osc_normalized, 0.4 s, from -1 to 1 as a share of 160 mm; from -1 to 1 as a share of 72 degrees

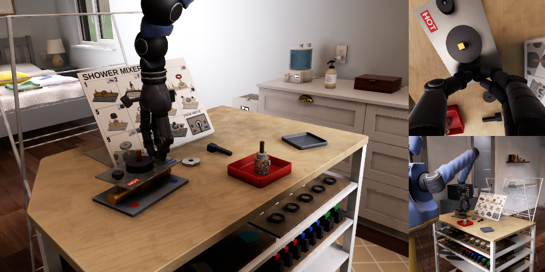R 779 42 90, 3 -1 -100, 87 -50 3, 14, tips 0 -19 177, 15 17 178, -15 17 178. Camera 233 694 420, 50 -80 -33, -85 -52 -4

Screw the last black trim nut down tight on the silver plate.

[0.001, 0.004, -0.001, 0.001, -0.002, -0.176, 1.00, 0.000, 0.021, -0.011, 0.000, -0.020, -0.011, 0.000, -0.012, -0.003]
